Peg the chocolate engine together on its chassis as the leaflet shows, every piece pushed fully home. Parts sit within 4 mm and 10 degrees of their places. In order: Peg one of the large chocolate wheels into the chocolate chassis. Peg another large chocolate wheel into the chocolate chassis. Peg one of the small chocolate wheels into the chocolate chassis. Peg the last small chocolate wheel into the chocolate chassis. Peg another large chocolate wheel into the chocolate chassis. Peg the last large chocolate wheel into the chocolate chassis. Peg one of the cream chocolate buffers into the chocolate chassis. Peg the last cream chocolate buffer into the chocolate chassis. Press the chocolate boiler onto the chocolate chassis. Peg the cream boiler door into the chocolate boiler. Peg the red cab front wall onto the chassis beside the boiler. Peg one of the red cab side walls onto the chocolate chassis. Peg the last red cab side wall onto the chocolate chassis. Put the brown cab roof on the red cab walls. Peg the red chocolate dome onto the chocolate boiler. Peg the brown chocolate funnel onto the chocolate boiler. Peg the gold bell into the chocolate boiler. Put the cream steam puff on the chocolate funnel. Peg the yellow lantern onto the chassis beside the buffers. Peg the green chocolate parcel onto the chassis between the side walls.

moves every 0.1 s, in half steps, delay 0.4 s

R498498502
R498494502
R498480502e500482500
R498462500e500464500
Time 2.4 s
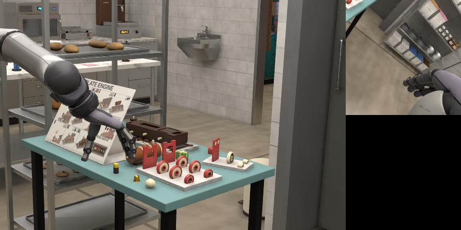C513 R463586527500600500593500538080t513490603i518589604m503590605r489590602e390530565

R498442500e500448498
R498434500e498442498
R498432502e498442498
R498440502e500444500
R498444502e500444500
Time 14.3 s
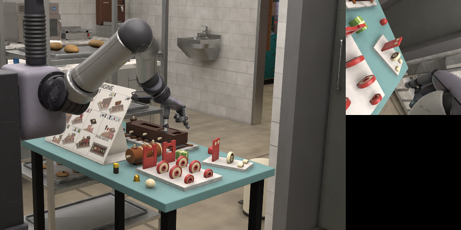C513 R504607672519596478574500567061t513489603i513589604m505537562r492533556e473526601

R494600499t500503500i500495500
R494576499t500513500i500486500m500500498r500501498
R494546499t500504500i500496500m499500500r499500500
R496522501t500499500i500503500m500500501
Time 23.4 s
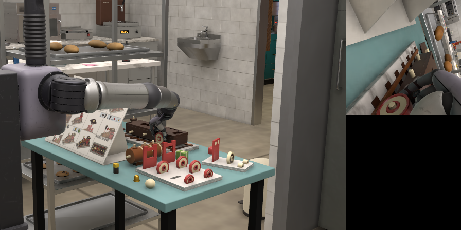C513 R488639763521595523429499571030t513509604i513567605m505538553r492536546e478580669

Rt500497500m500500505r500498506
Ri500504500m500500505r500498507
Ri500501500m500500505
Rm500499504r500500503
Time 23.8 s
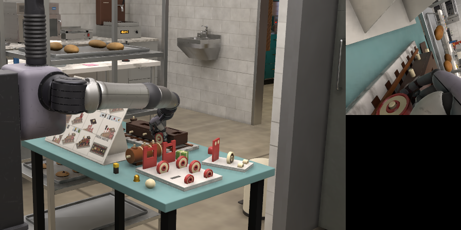C513 R488640763521595523429499571037t512505604i513572605m505537554r492536547e479580669

R496494499m500499503
R495476497m500500502
R493452495t500499500e514474487
R493412493e519450482
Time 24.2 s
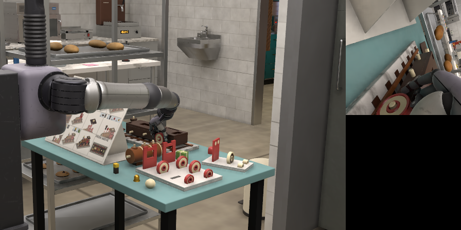C513 R488640763521595523429499571040t513504604i513575605m505537560r492534554e479580669

R495382487e523438473
R521376461500506500500
R551390430500514498500
R581424399502534498500
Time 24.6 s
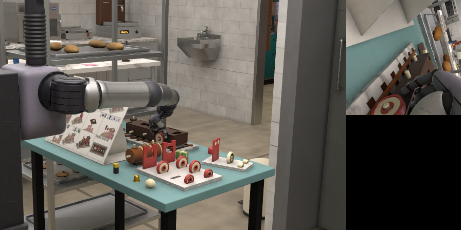C513 R488634762521595523430499571040t513503604i513575605m505537562r492534555e481576667

R598454380501554496500
R600478373503572495500e536428370
R597490376503580495500
R586496382503584495500
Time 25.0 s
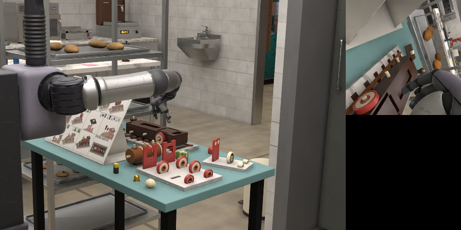C513 R494616754524595521435499576040t513503604i513575605m505537562r492534555e487565656

R578498386503586493500e482408430
R568498384501588494500e474412444
R557498380501590494500e475430448
R539496371499590494500e480450443
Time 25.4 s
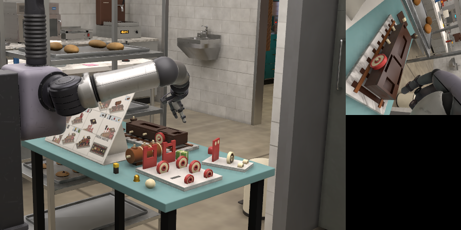C513 R511614733534593511471500596040t513503604i513575605m505537562r492534555e491552637

R522500367498590492500e485468438
R500518363498590492500e492486442
R487542368496586493500e500502459
R483568397496574493500e511518492
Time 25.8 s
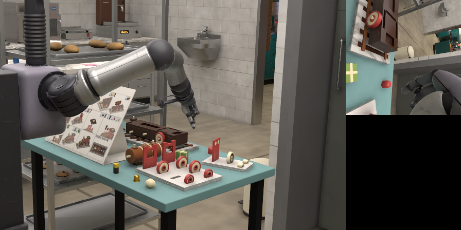C513 R521614713538592493519500598040t513503604i513575605m505537562r492534555e488540628

R486586431497560495500e517532523
R491584465497540496500e518536539
R495570485497524496500e514532538
R497542495498512498500e510522527
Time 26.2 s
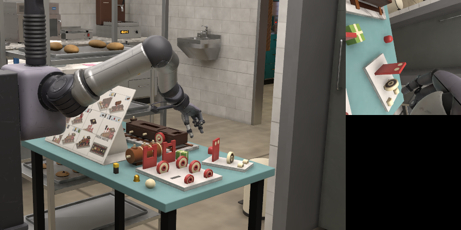C513 R521619692533591475561500579040t513503604i513575605m505537562r492534555e487539620

hold
R496506501
hold
hold
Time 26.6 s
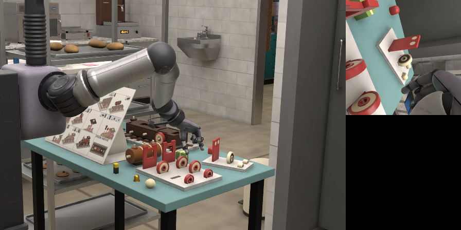C513 R520631687529590468574500567040t513503604i513575605m505537562r492534555e490544625

hold
hold
hold
R500518500
